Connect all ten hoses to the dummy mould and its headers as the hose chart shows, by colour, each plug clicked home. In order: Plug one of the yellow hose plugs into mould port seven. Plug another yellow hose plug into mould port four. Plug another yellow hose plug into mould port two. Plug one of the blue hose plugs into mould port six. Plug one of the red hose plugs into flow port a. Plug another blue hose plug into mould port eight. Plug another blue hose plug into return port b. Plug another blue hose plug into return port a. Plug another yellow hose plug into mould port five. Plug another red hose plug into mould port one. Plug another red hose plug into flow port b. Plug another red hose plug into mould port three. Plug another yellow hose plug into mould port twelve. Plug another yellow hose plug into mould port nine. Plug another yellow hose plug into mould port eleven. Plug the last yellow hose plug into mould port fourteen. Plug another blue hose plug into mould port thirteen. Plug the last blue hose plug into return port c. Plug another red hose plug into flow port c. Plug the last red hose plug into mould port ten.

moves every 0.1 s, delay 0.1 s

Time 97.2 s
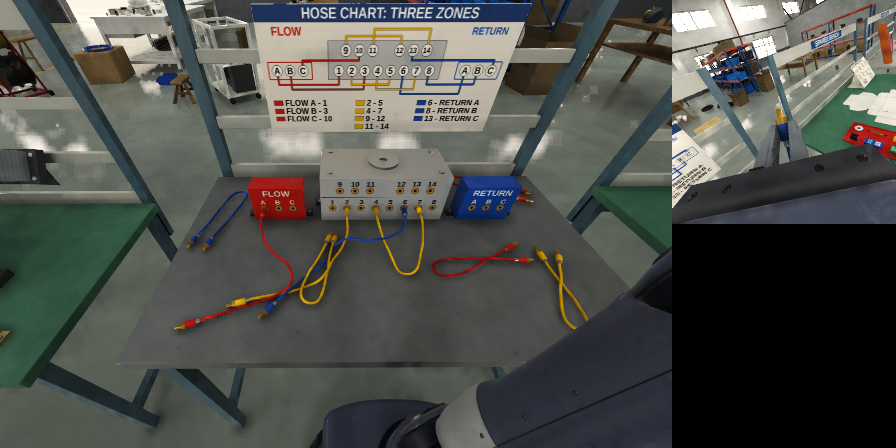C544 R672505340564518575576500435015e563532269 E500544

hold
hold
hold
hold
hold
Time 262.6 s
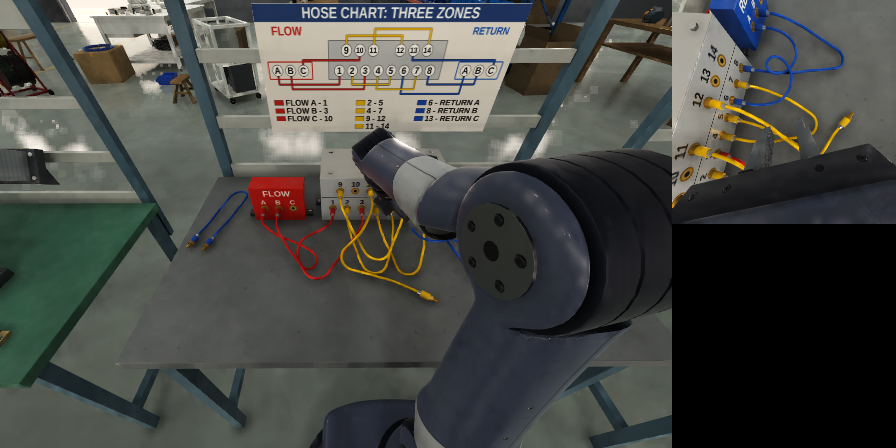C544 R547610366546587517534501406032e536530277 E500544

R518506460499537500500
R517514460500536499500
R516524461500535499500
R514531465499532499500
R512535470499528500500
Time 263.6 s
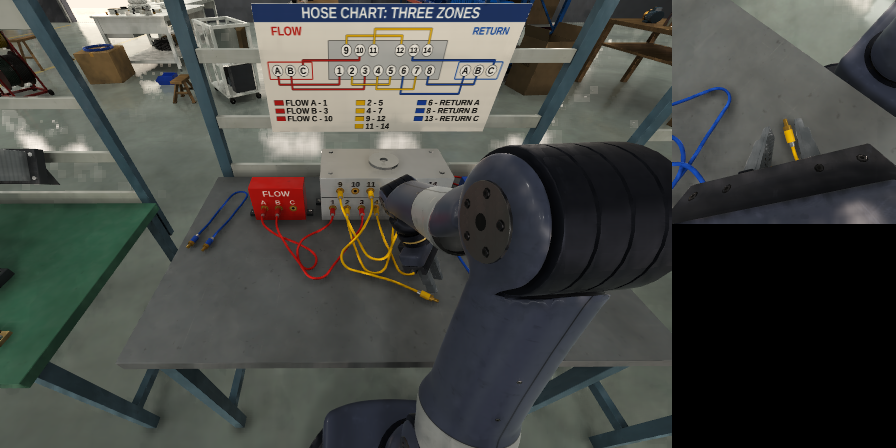C544 R558631338543586473446500416032e538531284 E500544

hold
hold
R500499500
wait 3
R498510501500499501500
R496520503500498501500
R496526503
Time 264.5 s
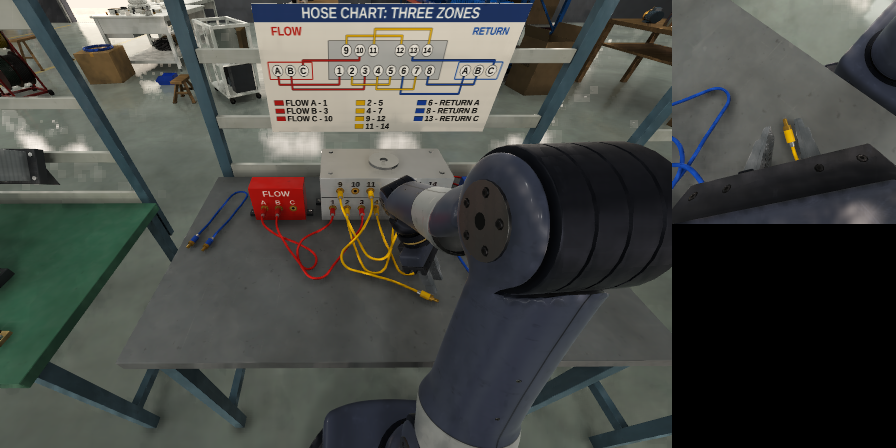C544 R557634338542587474447500415032e537532287 E500544

R498527502500499501500
R499522501
R500514500
R500507500
hold
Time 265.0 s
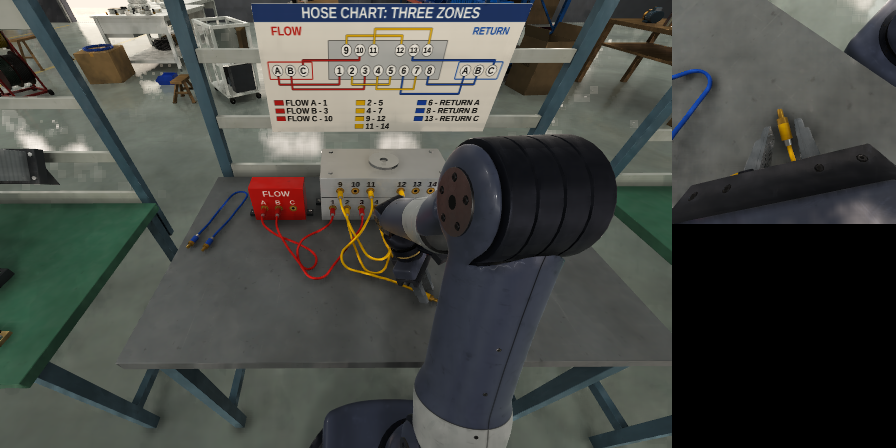C544 R556645339542587474449499414032e537534294 E500544

hold
R500499499501500500468
hold
hold
hold
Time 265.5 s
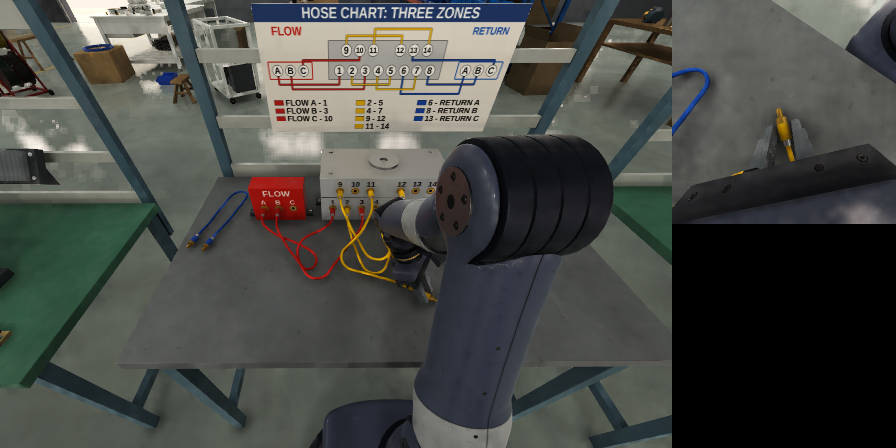C544 R556645339542587475448500414016e536534293 E500544

hold
hold
hold
hold
R501487501500499500500
R501471502500497500500
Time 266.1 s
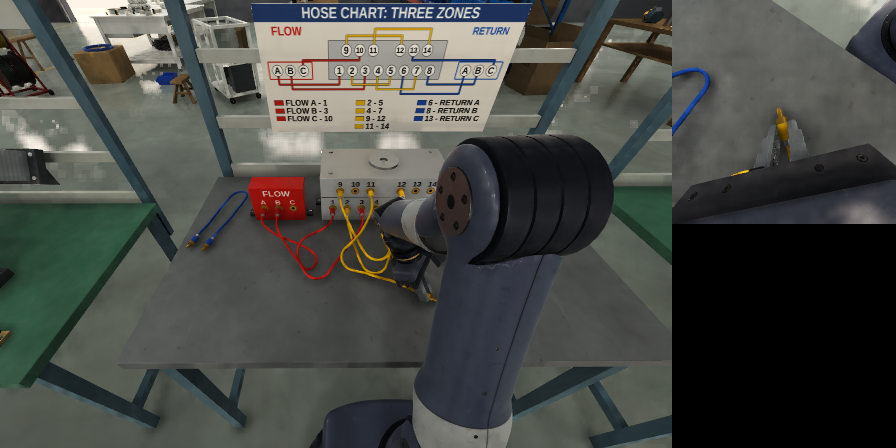C544 R556643339542587475449500414014e537534292 E500544

R503455506500492500500
R506445513500485500500
R509444520499476500500
R511450526499469500500
R511464529500466500500
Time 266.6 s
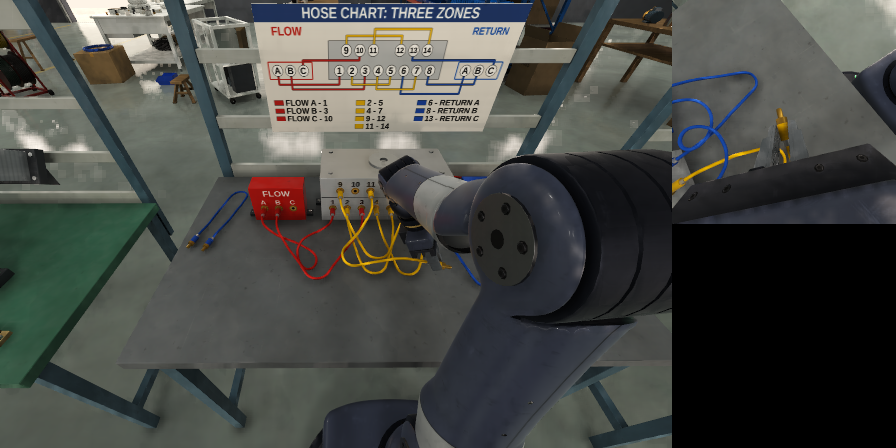C544 R560617348548587491482499402014e538529277 E500544

R511477530500465499500
R511489531500465499500
R510496531500464500500
R509499531500464500500
R508500530501464501500
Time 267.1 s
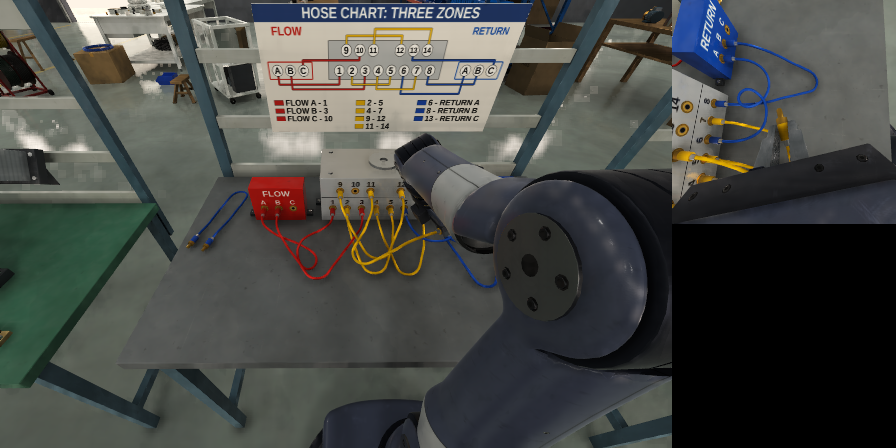C544 R565610365544587522546499411014e539529272 E500544

R508500530501464501500
R508500529500464500500
R507500529500464500500
R506498528500464501500
R505497528501465501500
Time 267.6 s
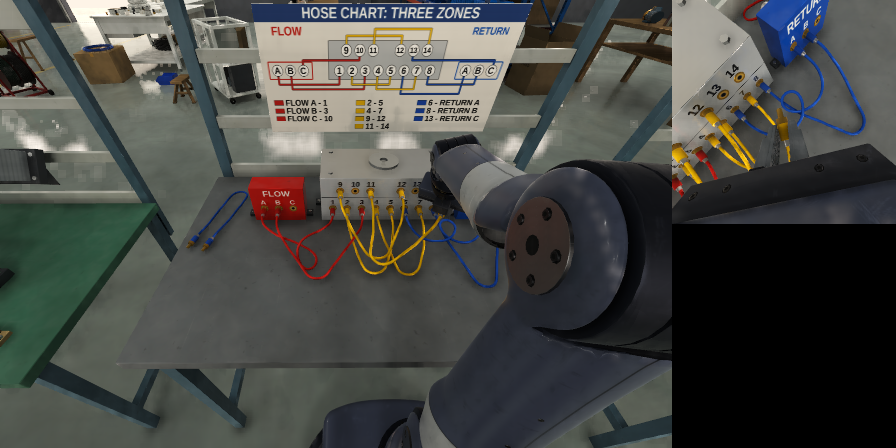C544 R569610381521587545591499459014e542529276 E500544

R505499528501467501500
R504508529500473500500
R503517529500481500500
R502520523501490500500
R501517515501496500500
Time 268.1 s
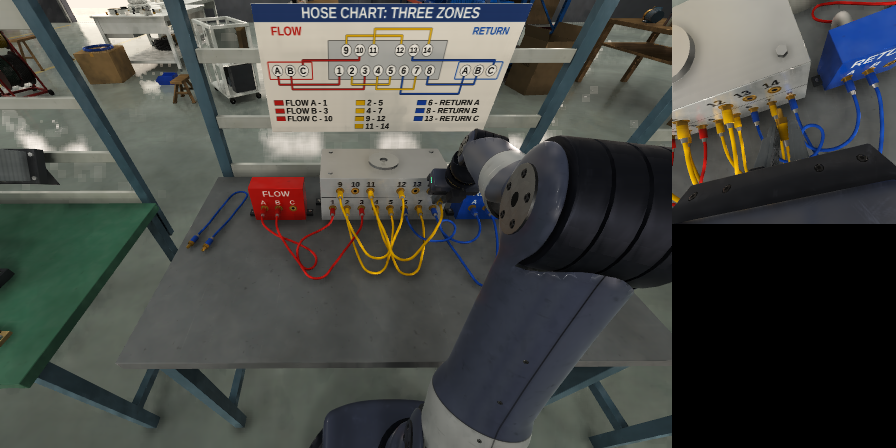C544 R571615395500587550600500499015e548533290 E500544

R500509507
hold
R500499499
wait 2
R500499504
R499498510499500500500
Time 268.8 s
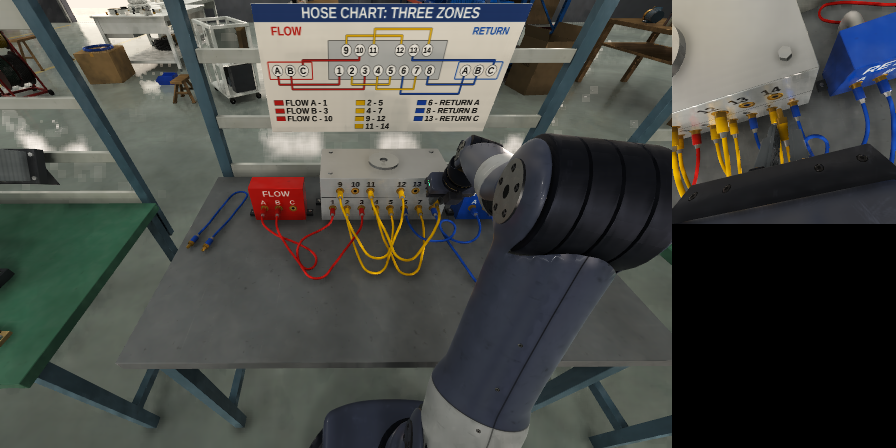C544 R571618398500587550600500500015e549535293 E500544

R500499511
R500499510
R500499508
R500499507
R500499505
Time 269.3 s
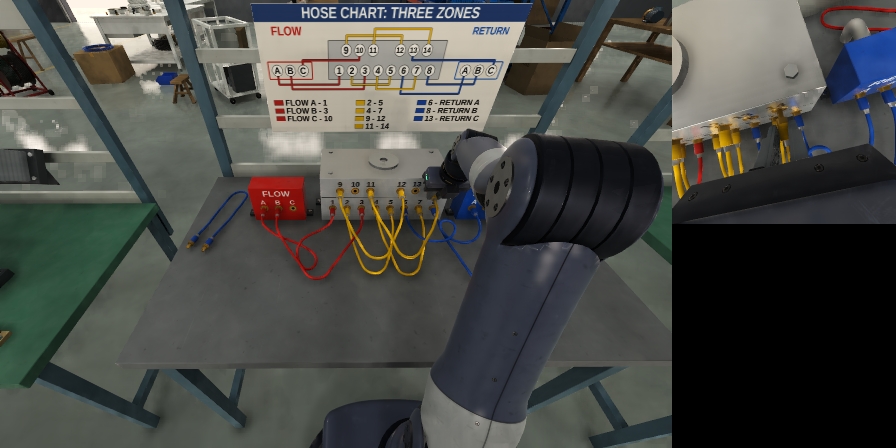C544 R571618403500587549600500500015e550537298 E500544

hold
hold
R500499506
R500499510
R500499512
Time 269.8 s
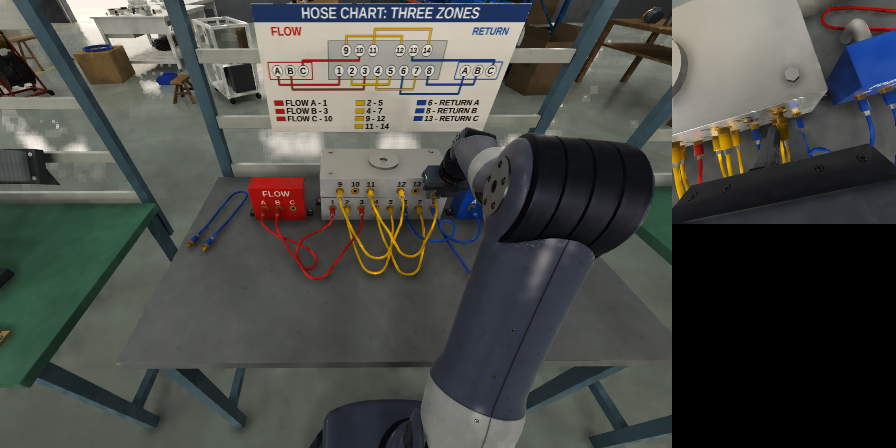C544 R571618405500588548600500500015e550537299 E500544

R500499513
hold
hold
R500499504
R500499500
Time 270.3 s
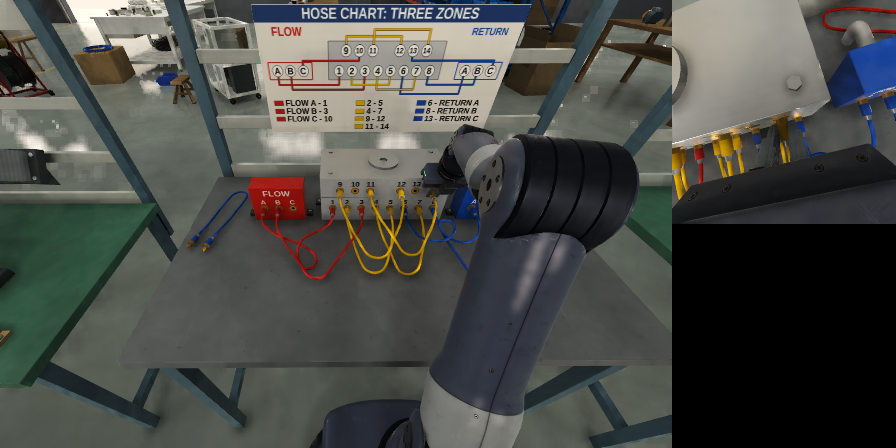C544 R571618406500588547600500500015e550538301 E500544

R500499498
R500499497
hold
hold
R500499499
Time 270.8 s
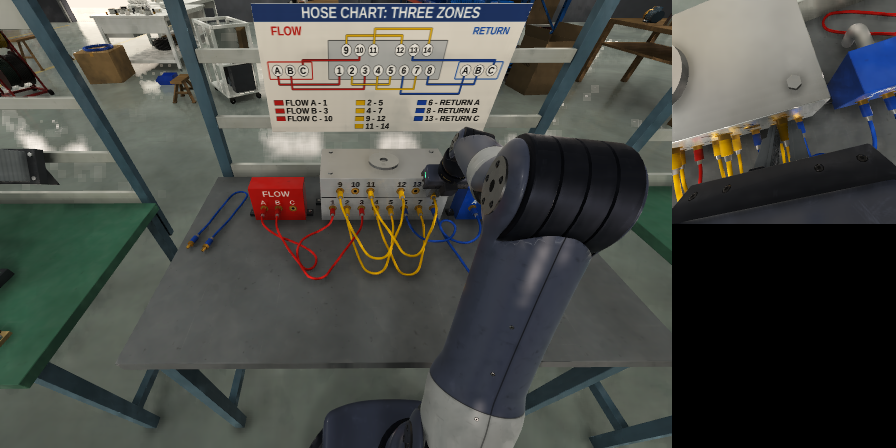C544 R571618406500587549600500500014e550537299 E500544

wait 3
R500499498500500500511
hold
R500499499
hold
R500495498
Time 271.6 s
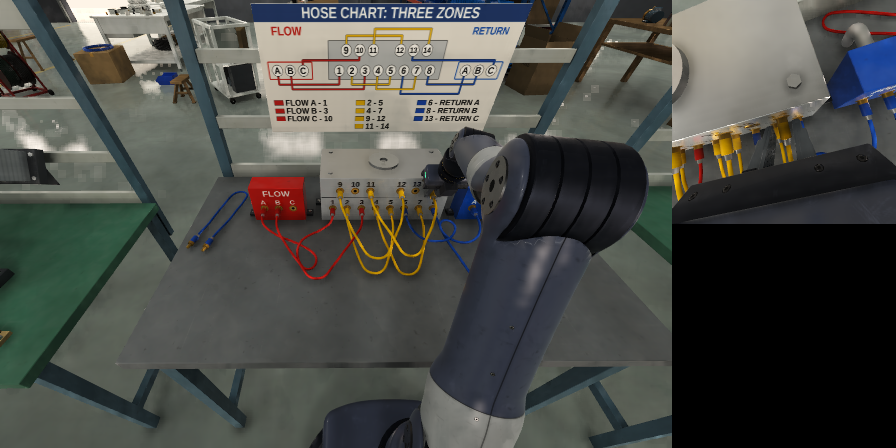C544 R571618405500587549600500500025e550538299 E500544

R498483493500498500500
R489474489500492500500
R472474487499481500503
R458481487498471500500
R452490488498466500500
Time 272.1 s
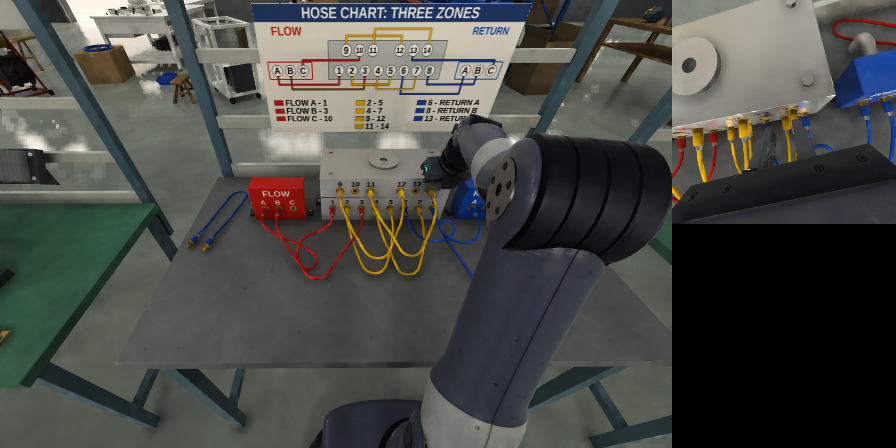C544 R563608401491587548598500520029e547535293 E500544

R451497489498465500500
R451500490498465499500
R451500489498464499500
R452500489498465499500
R453501489498465499500
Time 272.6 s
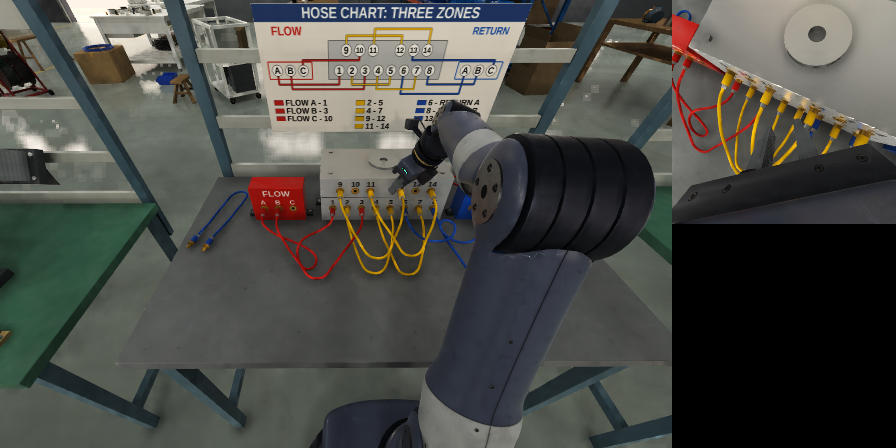C544 R536607396467590530566499575028e544536296 E500544

R453500488498465499500
R454500488499465499500
R455500489500465498500
R455500489499465498500
R455499489499465498500
